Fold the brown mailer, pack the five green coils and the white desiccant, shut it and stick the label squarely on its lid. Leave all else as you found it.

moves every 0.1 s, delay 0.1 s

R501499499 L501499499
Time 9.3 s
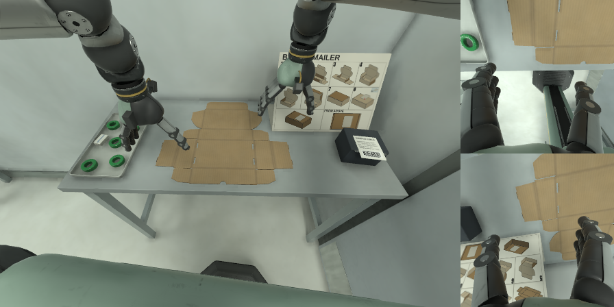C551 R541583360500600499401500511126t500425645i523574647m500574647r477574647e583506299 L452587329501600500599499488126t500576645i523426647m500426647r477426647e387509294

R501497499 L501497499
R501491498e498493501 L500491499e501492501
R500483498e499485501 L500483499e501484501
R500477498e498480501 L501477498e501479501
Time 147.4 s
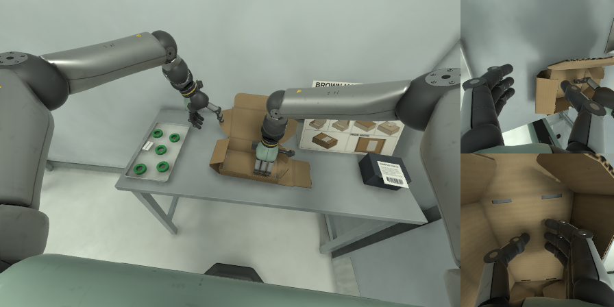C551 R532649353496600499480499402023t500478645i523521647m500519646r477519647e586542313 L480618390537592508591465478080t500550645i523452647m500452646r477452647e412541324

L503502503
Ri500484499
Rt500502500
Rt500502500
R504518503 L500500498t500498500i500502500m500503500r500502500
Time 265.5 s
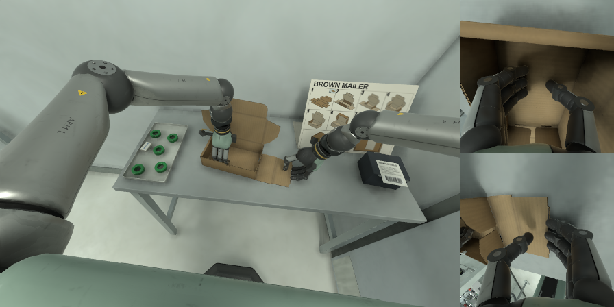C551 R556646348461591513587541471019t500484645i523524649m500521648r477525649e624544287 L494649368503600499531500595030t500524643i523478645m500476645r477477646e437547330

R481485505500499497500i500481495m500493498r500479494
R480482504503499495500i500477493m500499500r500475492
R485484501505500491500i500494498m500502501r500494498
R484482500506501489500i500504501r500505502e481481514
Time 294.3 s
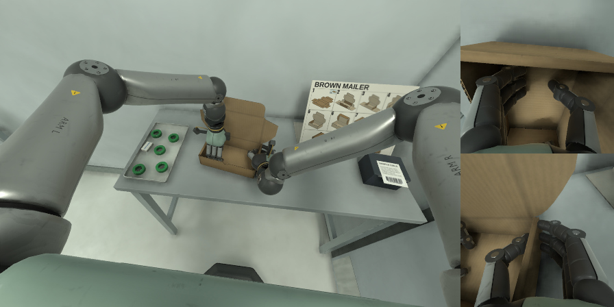C551 R530643367502546589599513491008t500484643i523509645m500509646r477510646e586550312 L489649371503600499531500595036t500528645i523474646m500474646r477474647e435547330

hold
R498505499496501499500t500521490i500492497m500489496r500489496
R497505499490503500500t500515493i500495498m500492497r500492497
R498505499487504501500t500512496i500497499m500494498r500494498
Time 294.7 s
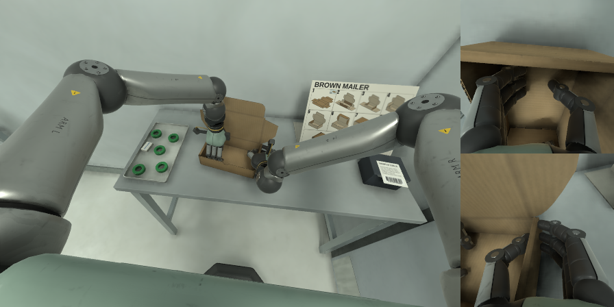C551 R530643367505553585598512487008t500484643i523509645m500510646r477510646e592556310 L488649371503600499531500595035t500527645i523474646m500474647r477474647e435547330

R498506499485505500500t500509497i500499500m500495498r500494498
R498507500484505499500t500507498m500496499r500495498
R498509500484506499500t500506498i500500501m500497499r500496498 Lm500499500
R499511500484506499500t500505498i500499500
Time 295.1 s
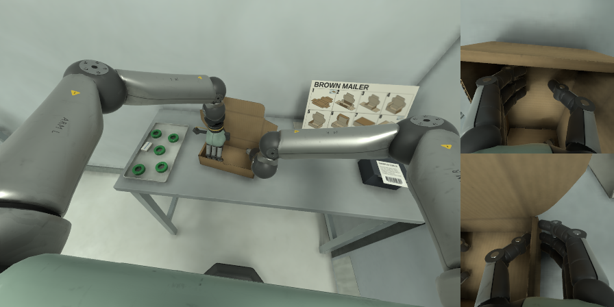C551 R530644368511569571597508477010t500483643i523510645m500510646r477511646e591563310 L488649371503600499531500595035t500527645i523474646m500474647r477474647e434547330

R499511500484505499500t500505499i500499500m500497499e484497507
R500508499490504500500t500505499r500497499e487494505
R500505499496502500500t500505499m500497499e494498502
Rt500505499i500499500
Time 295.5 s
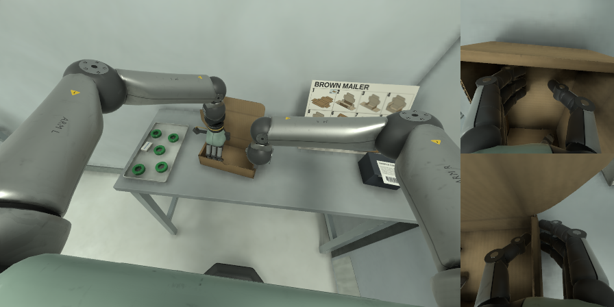C551 R530646367515578561596504471011t500482644i523511646m500511646r477511646e586562311 L489649371503600499531500595036t500527645i523473646m500474647r477474647e435547329

Rm500498499
Rt500508498i500498500m500496499r500496499
R500503499t500517493i500493497m500491497r500491497
Rt500526487i500488495m500486494r500485494e498494502
R500502499t500527485i500487494m500485493r500485493
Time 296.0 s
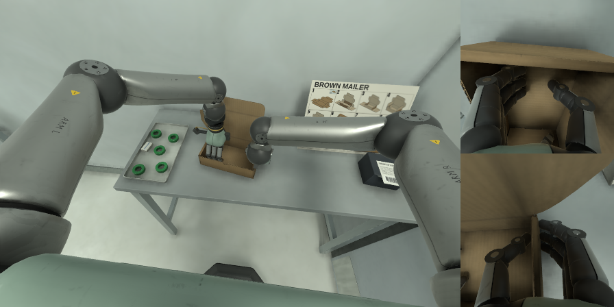C551 R530646367515578560596504471009t500483644i523510646m500510646r477510646e586560312 L488649371503600499531500595036t500527645i523473646m500474647r477474647e434547329

R499500499t500527485i500487494m500485493r500484493e497493502 Li500487504
Re499494502 Li500487505
R499499499t500526486
Ri500488495 Li500488505m500500501
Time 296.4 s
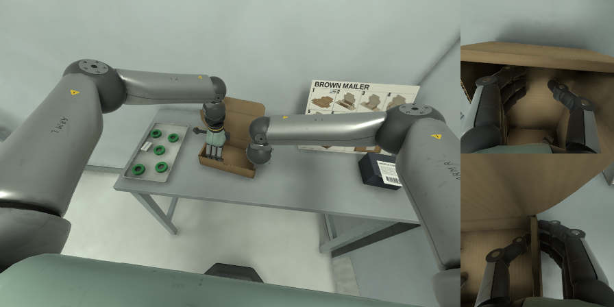C551 R530646367516579560596503471007t500485643i523509645m500509646r477509646e585558312 L488649371502600499531500595036t500527645i523473646m500474647r477474647e434547329

Lt500504501
Lm500501500
hold
R499499499501499501500t500524487i500489495m500487494r500486494 Li500487504
R500499499505496502500t500519491i500492497m500489496r500489496
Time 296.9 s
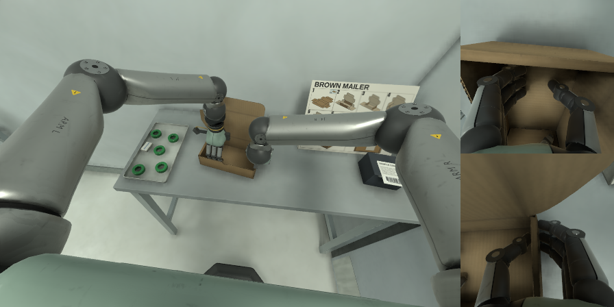C551 R530646367516579560596503471006t500485643i523509645m500509646r477509646e585558312 L488649371502600498531501595036t500527645i523474647m500474647r477474647e435547329

R500500498510494504500t500516493i500493498m500491497r500491497
R500500498513493504500t500514494i500494498m500493497r500492497 Lt500504501
R500500499514492504500t500512495i500495498m500493498r500494498
R499500499515492503500t500512495i500496498m500494498r500495499
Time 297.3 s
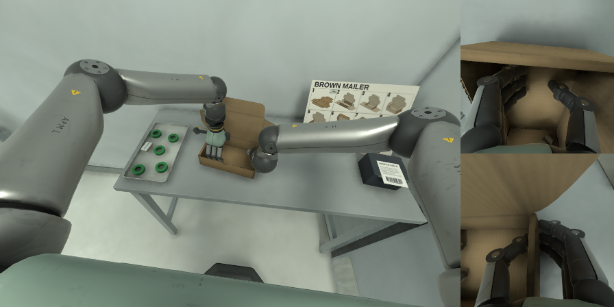C551 R530646367507569572597511480008t500484644i523509646m500509646r477509645e594559308 L488649371502600498531501595036t500527645i523474647m500474647r477474647e435547329

R499499499515493502500t500511495m500495498r500496499
R499499500515495500500m500495498 Li500487503
R499500501515498497500t500510495i500496498r500496499
R499502500515500495500t500510496
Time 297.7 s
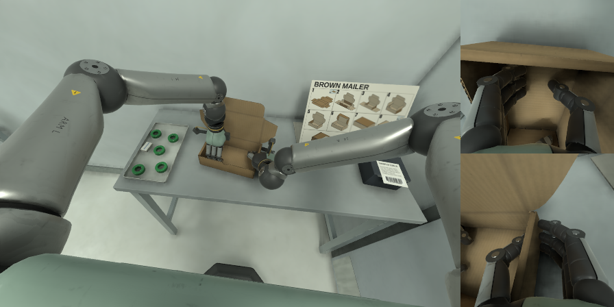C551 R530645367500553585599515491009t500483644i523510646m500510646r477510646e593553309 L488649371502600499531501595036t500527645i523474647m500474647r477474647e434547329

R499507500516500495500r500494498
R499510499512499495500t500507498
R499511499508499496500i500496499 Lm500499500
R499508498503499498500
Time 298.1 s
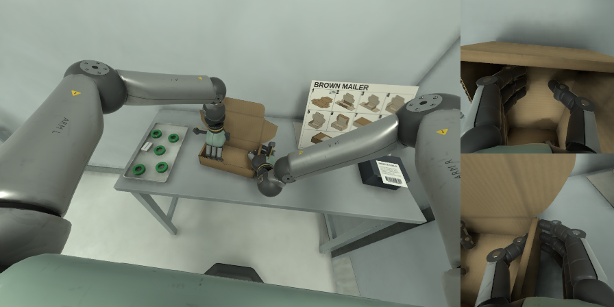C551 R531644368502544590599513492007t500486643i523510646m500510646r477510646e590553311 L488649371503600499531500595036t500528645i523474646m500474647r477474647e435547330

R499505498499499499500
R498504498500499499500t500507497i500497499
hold
hold
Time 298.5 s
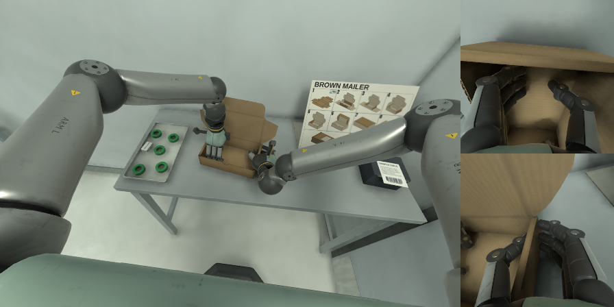C551 R531644367502547588599513491007t500485644i523509646m500509646r477509646e592554310 L488649371502600499531500595036t500527645i523473646m500474646r477474647e434547329

R497503499501499500500t500506497i500499499m500497499r500497499
R498502499499499500500t500502500i500499500m500499500r500499500 Li500488504
R498501499t500499500i500499500m500500499r500500499
R497499499499500500500i500501500m500501500r500501500
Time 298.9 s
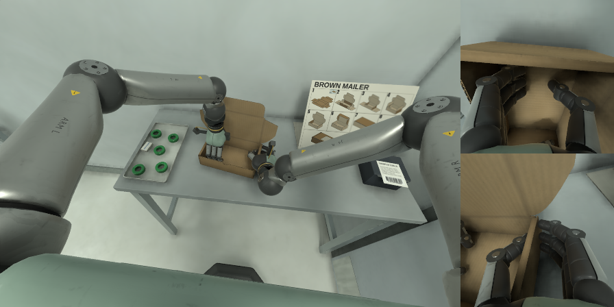C551 R531644367501548588599513492008t500484644i523510646m500510646r477510646e592553310 L488649371502600499531500595036t500527645i523473646m500474646r477474647e434547329

R496490498497501501500t500499500
R496479497496502500500t500499500m500501500r500501500e528528485
R496474498496503499500t500497500i500502499m500502499r500502499e525544481
R497474499496504499500t500494500i500507500m500507499r500507499e510550485
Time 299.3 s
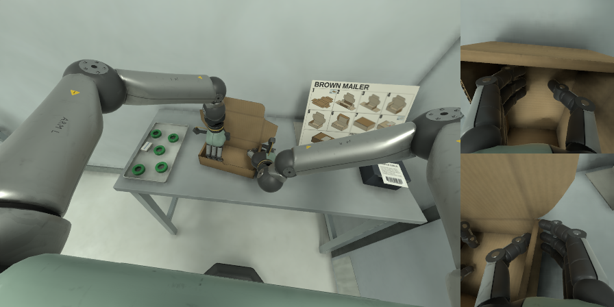C551 R529638366503551586599513489012t500483644i523511646m500512647r477512647e602565304 L488649371502600499531500595036t500527645i523473646m500474646r477474647e434547329

R496480499497504499500i500508500m500509499r500509499e495547490
R496486499498503498500t500497501i500507501m500507501r500509500e487545491
R490489498m500503501r500504501e481555486
R490490498500502499500r500500501e476568474 Li500489504
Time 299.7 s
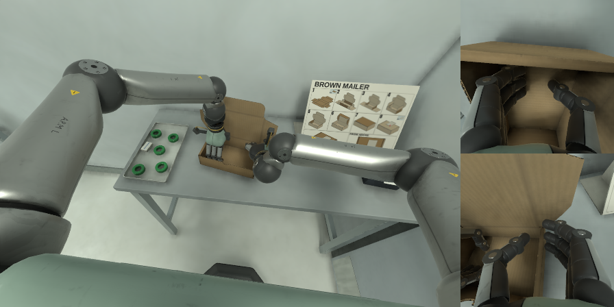C551 R528629365507555584598510485025t500478644i523519646m500520646r477521646e598587299 L488649371503600499531500595036t500527645i523473646m500474646r477474647e434547329

R497494498499504498500e474568468
R495498497e475547475
R490501497500502499500e483521490 Lm500500501
R491504499e495500501 Lt500504502
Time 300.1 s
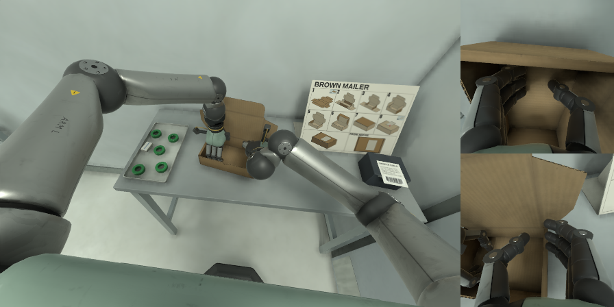C551 R524627364511556582598509481024t500478645i523520646m500520647r477520647e587608288 L488649371502600499531500595036t500528645i523474646m500474646r477474647e434547329

R496507500e506488507
R499508500e510484509
R500510500e510483509 Li500489504
R500513499e510482509
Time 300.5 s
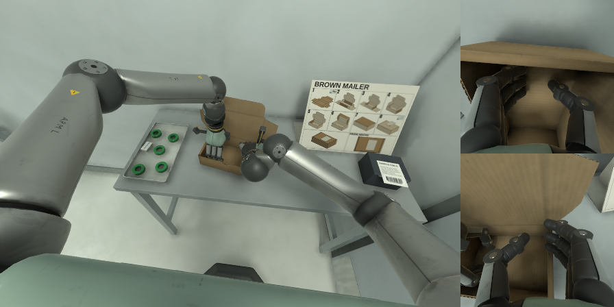C551 R523629365512554583598508480024t500478645i523520646m500520647r477518646e590603291 L488649371503600499531500595036t500528645i523474647m500474647r477474647e434547330

R499515499e509484508
R499514499r500504502e507489506 Lt500503501m500499500
R498510499r500505503e504496501
R497504498r500506504e502505495
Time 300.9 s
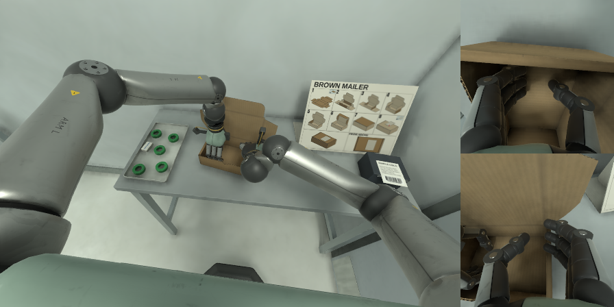C551 R524629366513554583598507480024t500478645i523520646m500520647r477516644e591602293 L488649372503600499531500595035t500528645i523474647m500475647r477474647e434547330

R497498498r500507504e500510491 Lt500503500
R498492499r500507504e498512490 Lm500499500
R500489499e497510491 Lm500499500
Rr500501500e498504495
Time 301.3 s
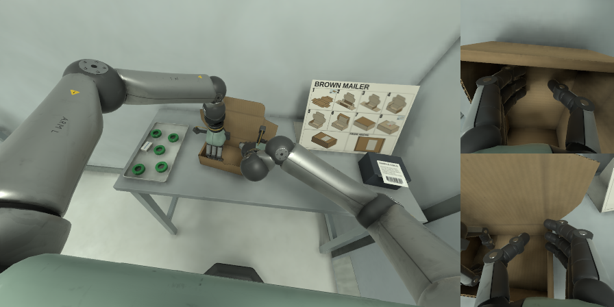C551 R523627364512555582598508480024t500478645i523520646m500520647r477522648e590608287 L488648371502600499531501595036t500527645i523473647m500474647r477474647e435546329

Rr500497498
R499499500500500500500
hold
Lt500503501
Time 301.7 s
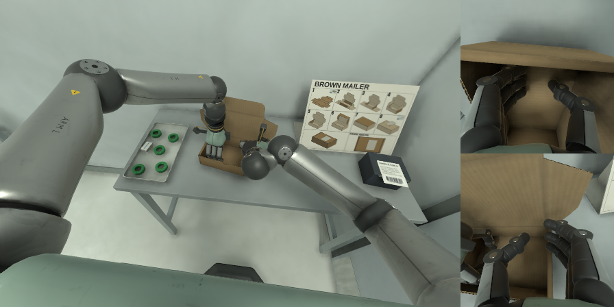C551 R523626364512555582598508480024t500478645i523520646m500520647r477521647e589609287 L488649371502600498531501595036t500528645i523474647m500474647r477474647e435547329

R503498499500497502500t500497500i500503500m500503500r500503500
R508493496501492506500t500494500i500507500m500506500r500506500
R514490493500488509500t500490500i500510500m500510500r500509500e569432509
R517490491499486511500t500489500i500512500m500511500r500511500e576421495
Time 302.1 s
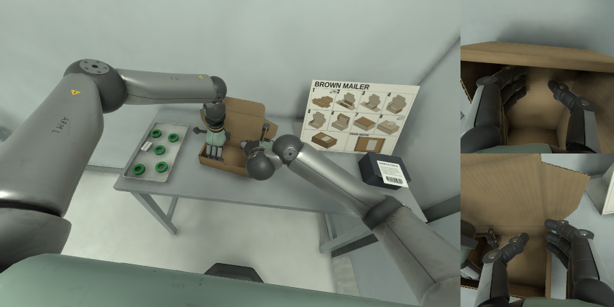C551 R525624363502555584598514488031t500475645i523523646m500523647r477524647e605594289 L489649371502600498531501595036t500528645i523474647m500474647r477474647e435546329

R520490490499485512500t500488500i500512500m500512500r500512500e569433475
R526490489499485511500t500487500i500512500m500512500r500512500
R533491489498487511500t500487500i500512500m500512500r500512500
R538493491496489511500t500487500i500512500m500512500r500512500
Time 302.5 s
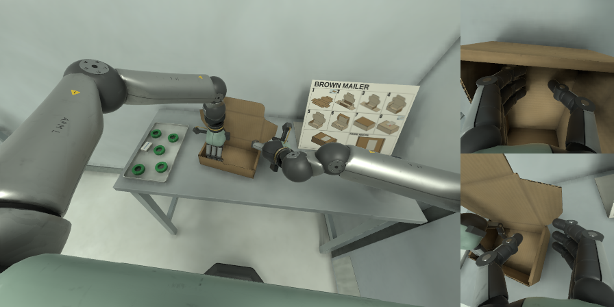C551 R536619357474554580595531510061t500460645i523539647m500539647r477538647e631573274 L488649371502600499531501595036t500527645i523474647m500474647r477474647e434547329

R538494494493491511500t500490500i500509500m500509500r500509500
R535496500488494511500r500506500
R529496505484496509500
R524497509483498507500
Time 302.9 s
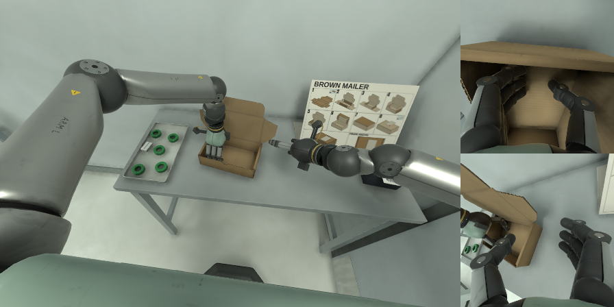C551 R550618356459559569588546513078t500452645i523547647m500547647r477547647e639564260 L488649371502600499531501595036t500528645i523474647m500474647r477474647e434547330

R520497511482499505500i500501500 Li500489503
R514497515482501501500 Lm500501500
R509496518482503497500 Lm500501500
R505497520482503495500e479484543 Lm500501500
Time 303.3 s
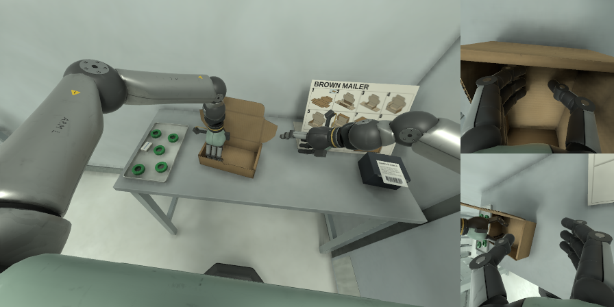C551 R558617361456573552586552500079t500451645i523548647m500547647r477548647e636560269 L488649371502600499531500595036t500527645i523473646m500474647r477474647e434547329

R504497520482503494500e475481544
R505497520482504494500e471479545 Li500490504
R503498520482504494500 Lt500503502
R496500520484503495500
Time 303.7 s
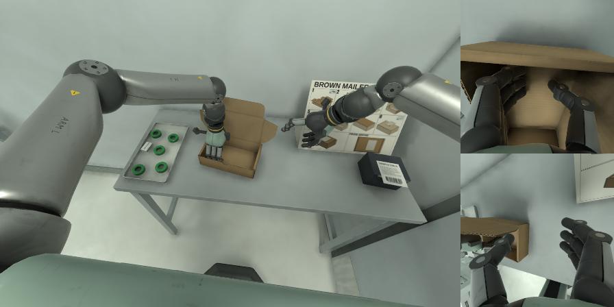C551 R561617369464588532589542482079t500451645i523548647m500547647r477548647e624552287 L488650371502600499531500595036t500527645i523473646m500474647r477474647e434547329

R487503517487502496500e462485537
R480506512492501497500e470484526
R479506508497501499500e479491516
R487504503e490497507 Lt500504501
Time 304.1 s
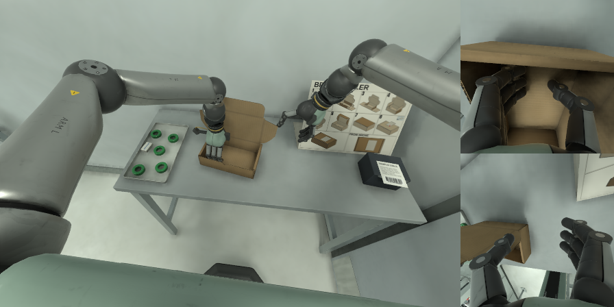C551 R555618375469594517590534474079t500451645i523548647m500547647r477548647e611546298 L488648371503600499531500595035t500527645i523473647m500474647r477474647e434546329

R496502501500500500500 Li500491504
hold
hold
R496500492503500499500
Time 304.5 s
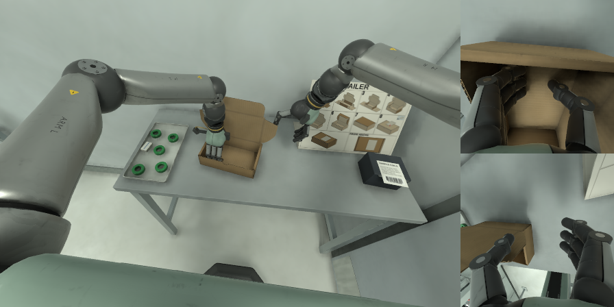C551 R553618376469594517590535473079t500451645i523548647m500547647r477548647e610545299 L488649371502600499531500595035t500527645i523473647m500474647r477474647e434547329

R493501483505500498500 Li500491503
R491501480507500498500
R490501481508500497500
R487501483508500497500
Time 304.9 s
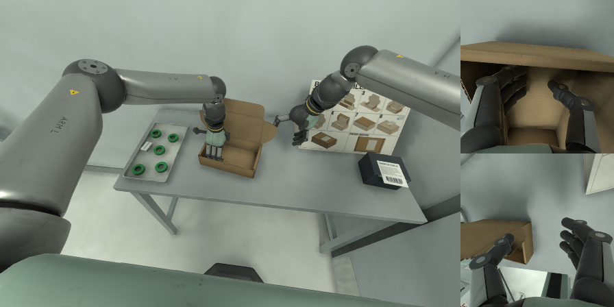C551 R551618369472593525591534476079t500451645i523548647m500547647r477548647e618547293 L488649371502600499531500595035t500527645i523473646m500474647r477474647e434547329

R484500485508500497500 Lt500504501
R480499489508500497500t500499499 Li500492504m500499500
R477499493507500498500t500498499
R476499498t500495499
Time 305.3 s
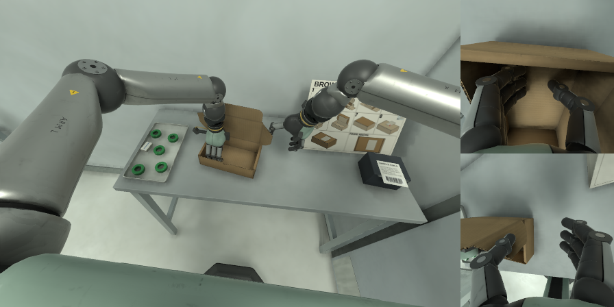C551 R544618363476590536592533479075t500455645i523548647m500547647r477548647e619548292 L488649371502600499531500595035t500527645i523473646m500474646r477474647e434547329

R476499503501499500500
R477499509t500491500
R479500512t500489500
R485501514t500490500
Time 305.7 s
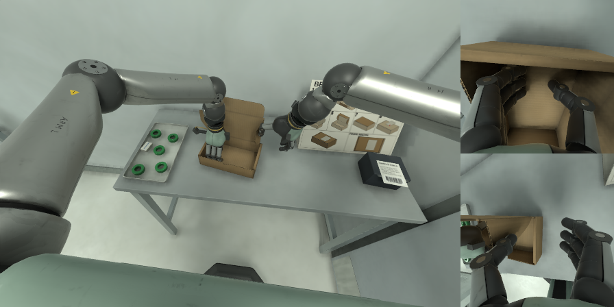C551 R535618365476589538592533480076t500454645i523548647m500547647r477548647e613548298 L488649371502600499531500595036t500528645i523474647m500474646r477474647e434547329

R490501515
R493500514 Lt500504500
R496500513
R498500512
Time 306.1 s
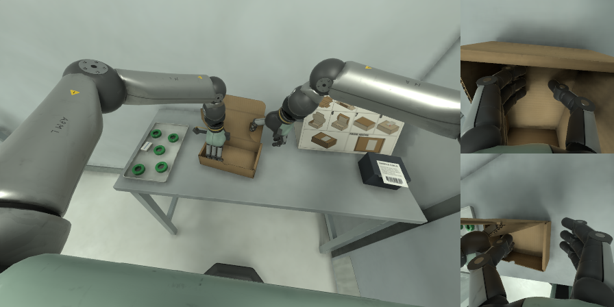C551 R531618371476589538592533481083t500447645i523548647m500547647r477548647e608548301 L488649371502600499531501595037t500528645i523474646m500474646r477474647e434547329

R499501511t500499500 Lt500503501
R499501507t500500499
Rt500501500
Rt500501500 Lt500502501
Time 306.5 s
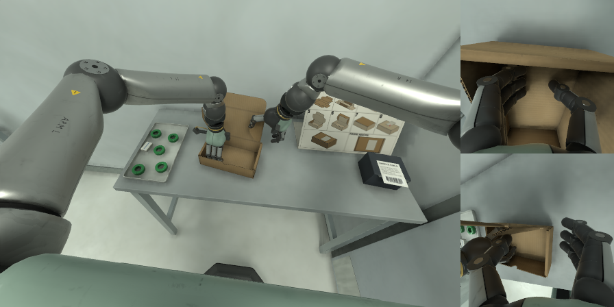C551 R531618374476589538592533481082t500447644i523548647m500547647r477548647e607548302 L488649371502600498531501595037t500528644i523474646m500474646r477474647e434547329

R500500501t500501500
Rt500502500
hold
R500501501t500503501
R501501501
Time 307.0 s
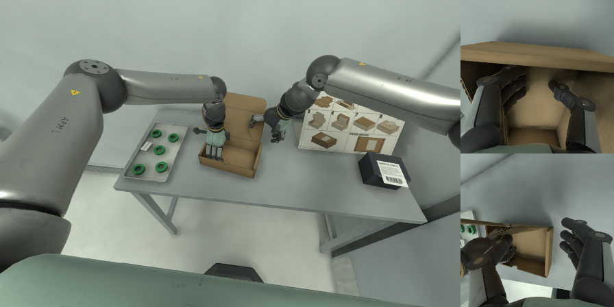C551 R531618374476589538592533481081t500448644i523548647m500547647r477548647e607548302 L488649371502600499531501595037t500528645i523474646m500474646r477474647e434547329

Lt500501501
hold
Rt500503500 Li500490503
Rt500504500
R500501502t500502500i500497500m500497500r500497500 L500508497t500506501i500486503m500496500r500496500
R501501504499500500500t500501500i500493500m500493500r500494500 L500495497t500511501i500482502m500492500r500492500
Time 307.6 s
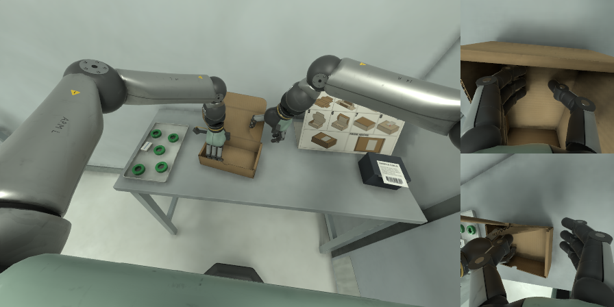C551 R532618374476589538592534481081t500449645i523548647m500547647r477548647e607548302 L488649371502600499531500595036t500528645i523474646m500474646r477474647e434547329

R502500497i500490500m500490500r500490500 L500482497t500516501i500476502m500489500r500489500
R502497481i500488500m500489500r500489500 L500471497t500513500i500477499m500488500r500488500
R505496470i500488500m500488500r500488500 L500466497t500511499i500487498m500488500r500488500
R511497470i500488500m500488500r500488500 L500466497t500510499i500497498m500489500r500488500
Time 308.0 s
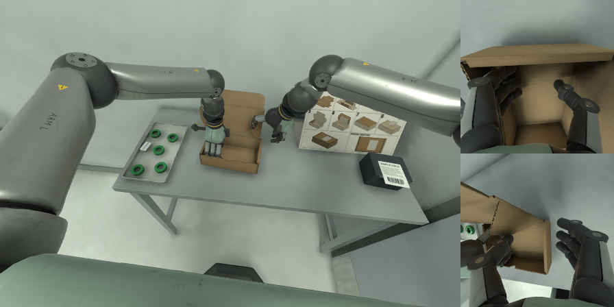C552 R533618369475589537592533481070t500449645i523537647m500537647r477538647e611547297 L489640369504600498531500595061t500541646i523450648m500462647r477463647e430540326

R517498474499501500500t500505500i500499500m500499500r500499500 L495470501501503499500i500503499m500492500r500491500e496482497
R520498476499502500500t500518499i500495499m500495499r500495499 L486474506501508498500i500504500m500495500e488482495
R510498474497508501500t500504500i500498500m500497500 L476481509502512498500i500503500
R490500469494518502500t500504500i500495500m500495500r500494500e494493505 L469488510503516497500
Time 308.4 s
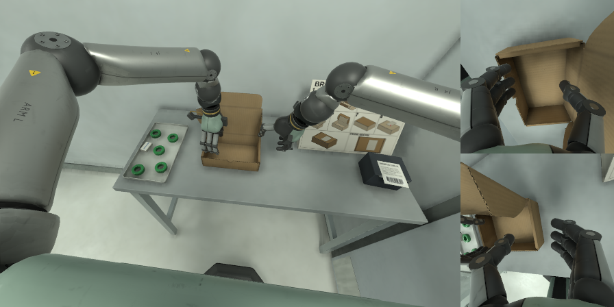C551 R540617358477590538591533477056t500457645i523530646m500530647r477531647e619547291 L484628371506600500539498592078t500549645i523450647m500453647r477453647e424533325

R476502472492524503500t500502500e477481518 L467492511503518496500
R473503480491527503500t500507500e468475523 L465493511503519496500
R477503489490527503500t500511500r500499500e465474522 L468494510504519497500
R480503497491527503500t500512500e465478520 L471494510504519497500
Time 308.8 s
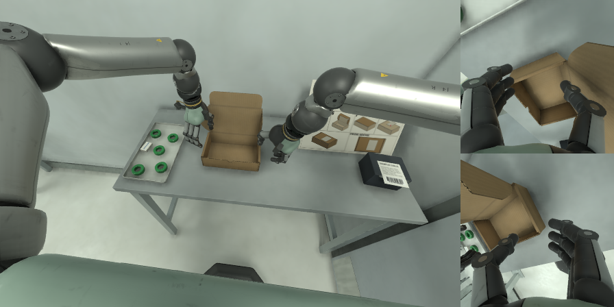C551 R532619348486593533575532442048t500461645i523527647m500526647r477526647e608538299 L471624376512599502562491578079t500549645i523452647m500453647r477452647e413530321

R483503504491527503500t500507499i500496499m500496499r500496499e463480518 L473493510504519497500
R484504509491527503500t500517495i500490497m500490497r500490497e463488517 L474493509503519497500
R484504513491527503500t500502500i500501500m500501500r500501500e466490514 L477493510503519496500
R485504515491526503500t500501501i500502501m500502501r500502501e464489512 L479494510504518496500
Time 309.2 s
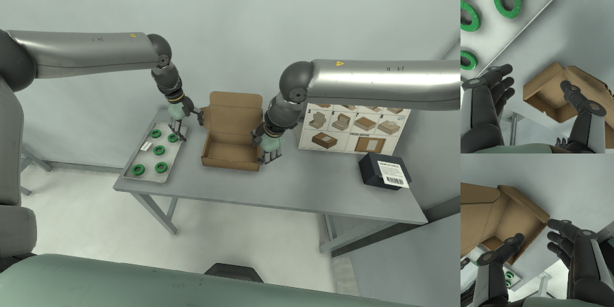C551 R524621350493597524544524413030t500474643i523521645m500521645r477521645e593531306 L459621381518598504581483556079t500549645i523452647m500453647r477452647e406528317

R486504517492527503500t500497502i500505502m500506502r500506502e464492511 L482494511504518497500
R486504517492527503500e466501511 L484494512504519497500
R486505516492526503500e467503510 L488494513504519497500e505505504
R486506514492527504500i500501500r500501500e467506509 L492494514504519497500e509507507
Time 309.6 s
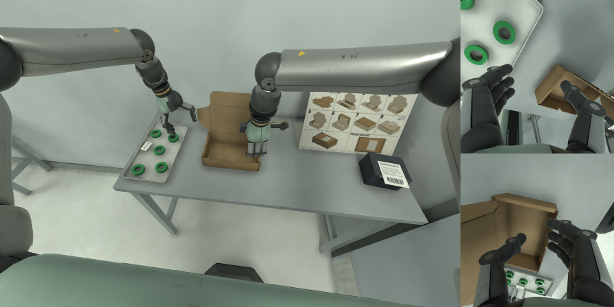C551 R518623358497599512504512401036t500472645i523525647m500526647r477526647e578529310 L451619387524597503592476529079t500549645i523452647m500453647r477452647e405528317

R487510510493524503500 L496495516503519497500
R490519505494519502500 L499495517504519497500
R494528502496512502500 L503495519504518497500
R498534500499505501500 L506495522504518497500
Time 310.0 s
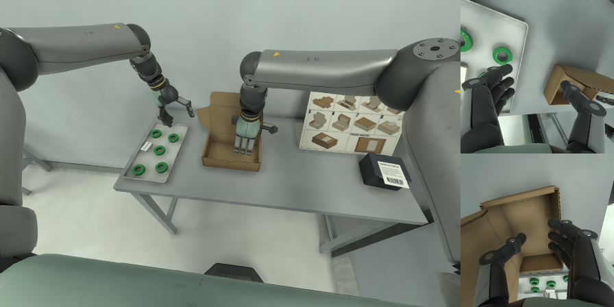C552 R512630362496600502471501404036t500472645i523526647m500526647r477526647e569537313 L449617394530595501596470500079t500549645i523452647m500453647r477452647e413529320

R500537499 L512496524504519497500
R501536499 L517497526504518497500
R501530498 L521498518503514497500
R501519498 L523501505501508499500
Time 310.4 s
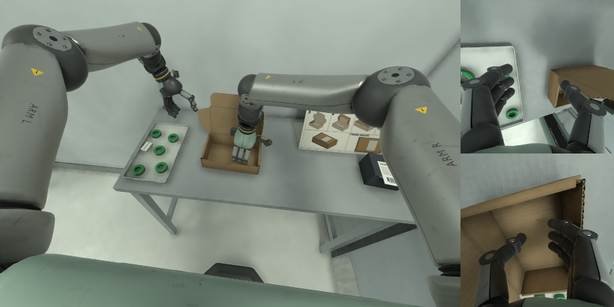C552 R512646362495600502468500405036t500472645i523526647m500526647r477526647e567546314 L455616405534594497590466473079t500549645i523452647m500452647r477452647e432535326

R501513498 L520504495500503500500
R501512498 L518505491
R501514498 L513504492499500500500
R501514498 L506503497
